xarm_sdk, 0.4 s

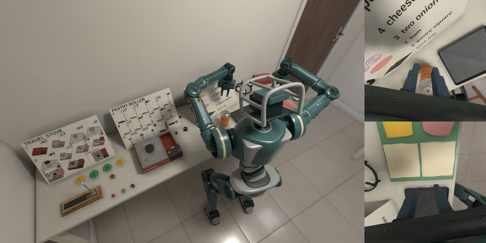R 380 -353 201, 0 0 -100, -92 -39 0, 35. L 448 -2 199, 0 0 -100, -53 -85 0, 26. Base. Camera -456 504 1101, 63 -13 -76, -26 -96 -5
right.set_servo_cartesian([380.1, -353.1, 201.0, -179.9, 0.2, -67.2])
right.set_gripper_position(270)
left.set_servo_cartesian([447.6, -2.3, 198.7, -180.0, -0.2, -31.7])
left.set_gripper_position(201)
base.move(0.0, 0.0, 0.0)

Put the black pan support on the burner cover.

right.set_servo_cartesian([379.7, -352.7, 201.3, -179.9, 0.2, -67.1])
left.set_servo_cartesian([447.2, -2.0, 199.0, -180.0, -0.2, -31.7])
base.move(4.1, -61.5, -2.9)
